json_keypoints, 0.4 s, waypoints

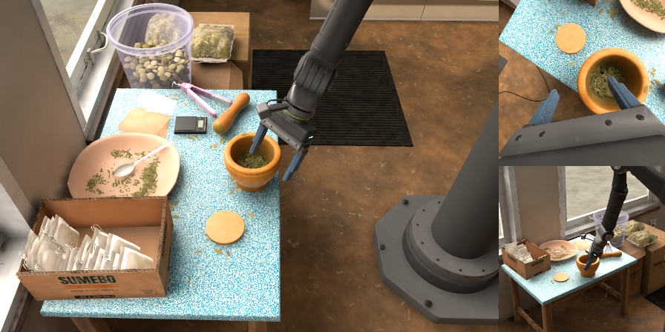R 354 482 111, 7 45 -89, 100 1 8, 93. Camera -98 977 859, 48 -45 -75, -69 -72 0
{"arm": {"points": [346.0, 427.3, 217.6, 297.6, 481.1, 106.4, 410.3, 482.3, 115.5]}}

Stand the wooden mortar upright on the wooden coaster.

{"arm": {"points": [345.7, 428.6, 191.7, 321.4, 482.1, 81.9, 387.4, 482.8, 87.7]}}
